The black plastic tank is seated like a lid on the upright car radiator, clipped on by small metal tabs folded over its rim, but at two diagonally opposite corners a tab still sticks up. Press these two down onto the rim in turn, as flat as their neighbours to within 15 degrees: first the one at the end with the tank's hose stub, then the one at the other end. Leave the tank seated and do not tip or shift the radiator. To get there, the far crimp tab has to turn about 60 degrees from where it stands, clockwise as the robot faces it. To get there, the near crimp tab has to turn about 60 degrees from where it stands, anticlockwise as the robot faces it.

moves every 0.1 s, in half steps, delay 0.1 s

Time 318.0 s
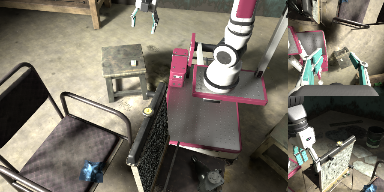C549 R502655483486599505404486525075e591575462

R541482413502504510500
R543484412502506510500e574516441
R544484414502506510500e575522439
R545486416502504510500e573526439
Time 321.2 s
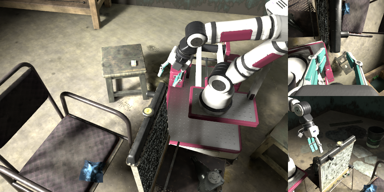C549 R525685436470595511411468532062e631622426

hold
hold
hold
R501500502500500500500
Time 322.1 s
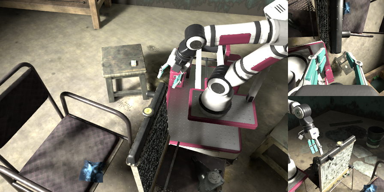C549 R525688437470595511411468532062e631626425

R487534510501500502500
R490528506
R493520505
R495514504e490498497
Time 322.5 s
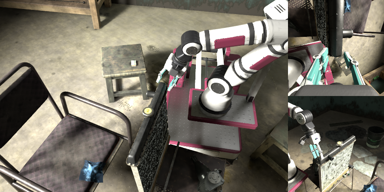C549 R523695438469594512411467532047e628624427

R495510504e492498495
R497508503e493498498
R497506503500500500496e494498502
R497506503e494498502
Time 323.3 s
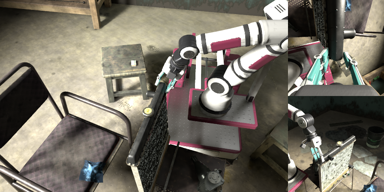C549 R521700439469594512411467532043e626623427

R501508502
R501510502501500502500
hold
R503512501
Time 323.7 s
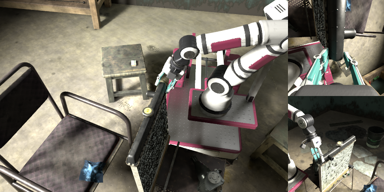C549 R521700439468594512412466532045e626623426

R501512502500500500493
hold
hold
hold
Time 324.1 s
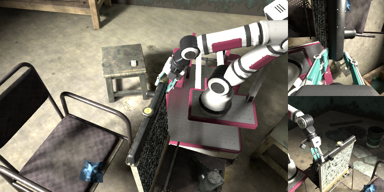C549 R521700439468594512412466532044e626623426

R503512501499500498504
hold
hold
hold
hold
hold
hold
hold
hold
hold
hold
hold
hold
hold
hold
R501512502
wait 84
R501508502500500500500
R498504501
R496500501
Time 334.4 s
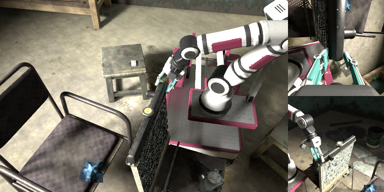C549 R521700439468594512412466532044e626623427

R496498501501500502510
hold
R498498501501500504504
R499494503
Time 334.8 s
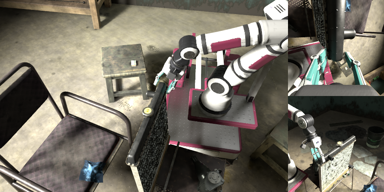C549 R521700439468594512412466532054e626623427

R499492503
R501492502
R501492502
R501492502
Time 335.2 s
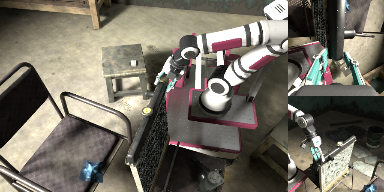C549 R521699439467594512412465532047e626623427

R501492502
hold
hold
hold
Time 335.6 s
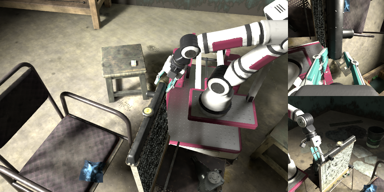C549 R521698439467594512412465532047e627623427

hold
hold
R501496502
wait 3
R501498502499500498500
R503500501499500496494
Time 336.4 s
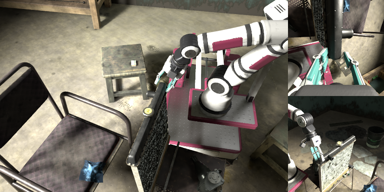C549 R521698439467594512412465532047e627623427

R503500501499500496500
R501500502
R501500502499500498500
R499502503
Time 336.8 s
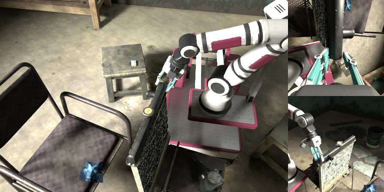C549 R521699439469594511411467532041e626623427

hold
R499502503
hold
R500502500
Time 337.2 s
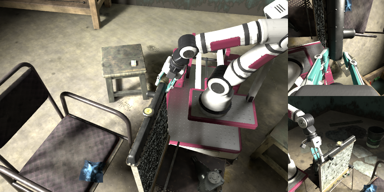C549 R521700439470595511411468532041e625622428

R500502500
R501504502501500502500
R501506502
R503508501e502504493
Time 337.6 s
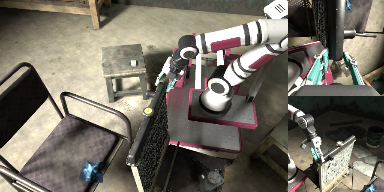C549 R521700439469594512411467532043e625622428

R501510502
R501510502501500502494
hold
hold
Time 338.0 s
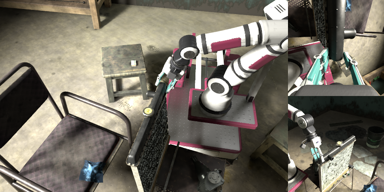C549 R521700439469594511411467532043e626623427

hold
hold
R499510503501500502504
hold
hold
R501510502
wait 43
R501514502501500502490
R501516502
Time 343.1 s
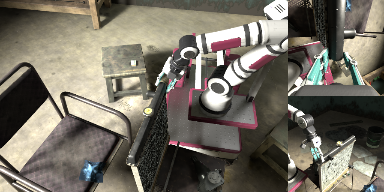C549 R521700439469594511411467532043e626623427

R501520502
R501524502
R501526502501500504500
R501530502
R501532502502500506500
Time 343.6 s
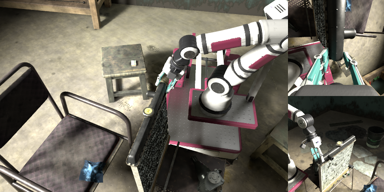C549 R521700439469594511411467532043e626623427

R503534501
R503536501502500506500
R503536501503500507500
hold
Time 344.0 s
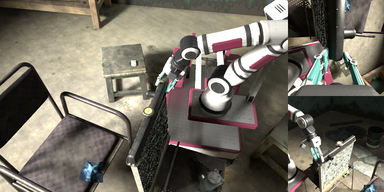C549 R521700439467594512412465532042e627623427

R503536501502500506500
R503536503503500507500
R503536501503500507500
R503536501503500507500
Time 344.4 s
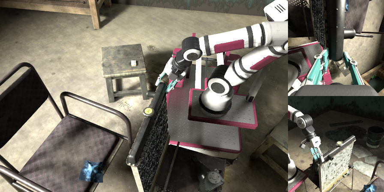C549 R521700439464593513413462531042e629624426

R503536501503500507500
R503536501504500509500
hold
hold
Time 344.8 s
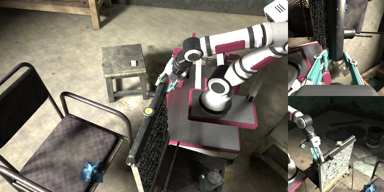C549 R522700439463592513413461531043e629625426

hold
hold
hold
hold
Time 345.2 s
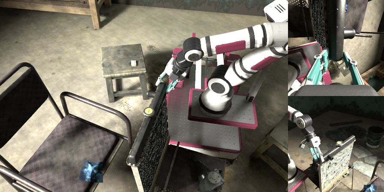C549 R522700439463592513413461531042e630625426

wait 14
R499522503502500506500e504506488
R495510504501500502500
R495502504501500502500
R497498503501500502504
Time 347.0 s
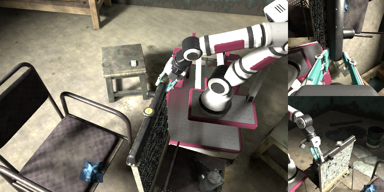C549 R521700439464593513413462531039e629625426

R499496503
R499496503501500502510
R499494503
R498492501
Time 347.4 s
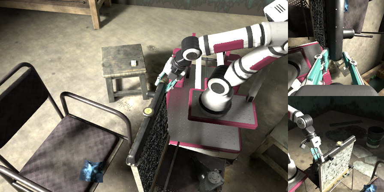C549 R521700439464593513413462531048e628624426

R498492501499500496500
R499494503495500487500
R498496505490500480500
R495498504486500475500e443476518
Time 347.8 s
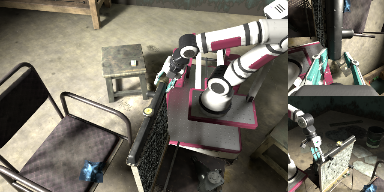C549 R520699439470595510411468532049e626623427

R497500503487500473500
R497500503487500473500
R497500503487500473500
R497500503488500475500
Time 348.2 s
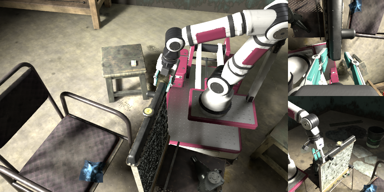C549 R520699439489599501407490534049e613617433

R499500503490500480500
R501500502493500488500
R501500502497500493500
hold
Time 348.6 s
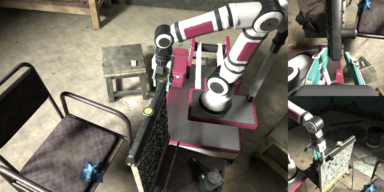C549 R520699440503600495406504535049e603614440

hold
hold
R503500501499500503484
R504504500
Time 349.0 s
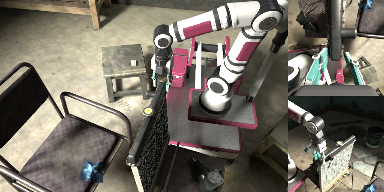C549 R519700440503600495406505535049e602614441

R504506499
R502506499
R503504501
R503504501
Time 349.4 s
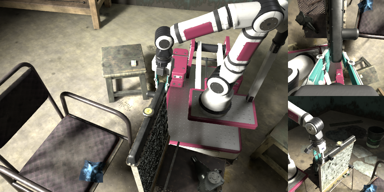C549 R520701439502600494406504535033e603614440

R503504501
R503506501
R503508501
R503510501501500502500
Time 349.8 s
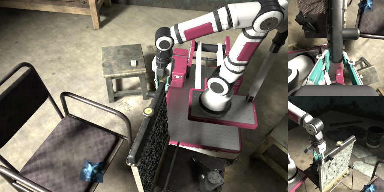C549 R520702439502600494406504535034e603614441

R503512501e505502490
R504516500501500504494
R504518500
R504522500500500504500
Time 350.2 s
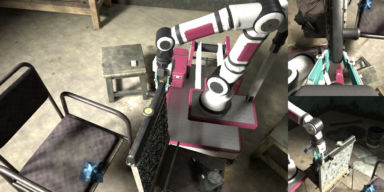C549 R520702439501600495406503535033e603615439

R503526501
R503528501500500506489
R504530500
R505532502501500508500
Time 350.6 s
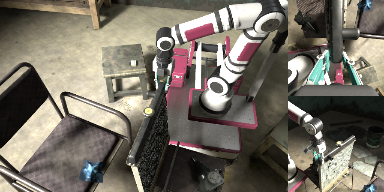C549 R520702439501600495406502535032e603615439

R505534502502500510500
R504536500502500510500
R506536500504500509500
R506536500502500510500
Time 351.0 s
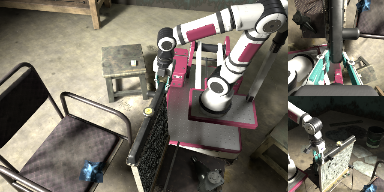C549 R520702439498600496406500535033e605615438

R504536500502500510500
hold
R504536500
hold
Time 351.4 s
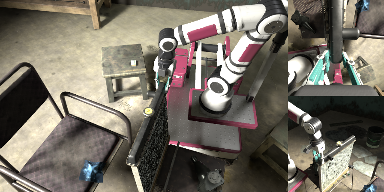C549 R520702439497600496406498535033e606615438

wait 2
R503524501500500506500
R501512502500500504500
R499504503499500503500
R499498503501500502510
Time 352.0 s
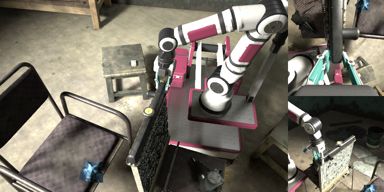C549 R520702439497600496406499535033e606615438

R499496503
R499496503500500504511
R501494502
R499490503501500502508
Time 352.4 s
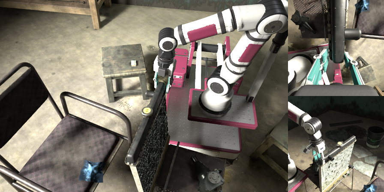C549 R520702439497600496406498535044e606615438

R498486501
R498484501500500500510
R499484503
R500486504
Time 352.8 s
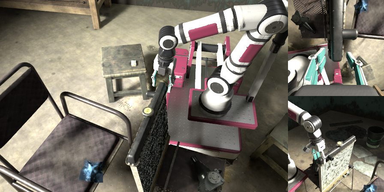C549 R520699439496600496406498535062e607615438

hold
hold
hold
R501492502e498494511
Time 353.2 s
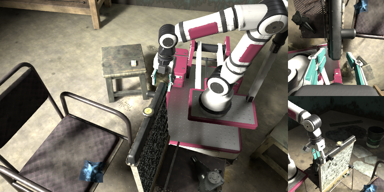C549 R520698440496600496406498535062e607615438

R501480502e499478541
R501466502e496460562
R501454502e494452562
R501444502e496452555
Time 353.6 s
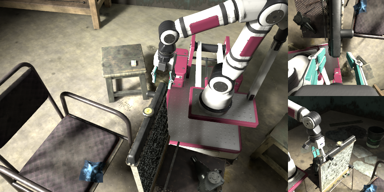C549 R520693440496600496406498535062e607611445

R501446502e495456543
R499456503e495456532
R499458503e493456531
R501458502e493456533
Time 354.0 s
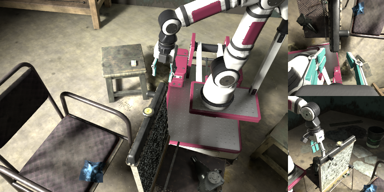C549 R520683440496600497406498535062e606601455

R500460500e493458531
R500468500e490458530
Re490474525
hold
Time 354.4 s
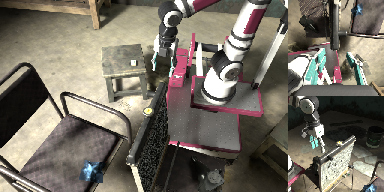C549 R520676440497600497406498535062e604592462

R500498500
hold
hold
R491492482497500499500
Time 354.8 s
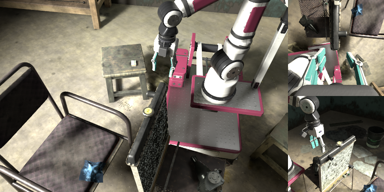C549 R520676439497600497406498535062e603591463

R480490459
R471488441497500493500
R466488429497500486500
R461490421495500482500
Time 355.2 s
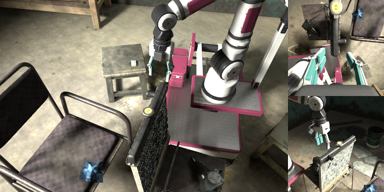C549 R515674429501600495406502535062e597590461

R460490413493498483500
R457492412493498483500
R457496412493500481500
R457500412493500481500
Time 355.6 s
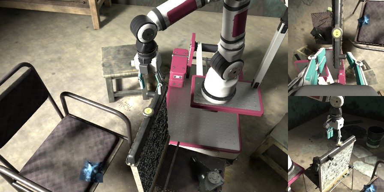C549 R505673410514599492407516534062e577592452

R457502412493500483500
R457506412493500483500
R458510413493500481500
R460516415493500481500
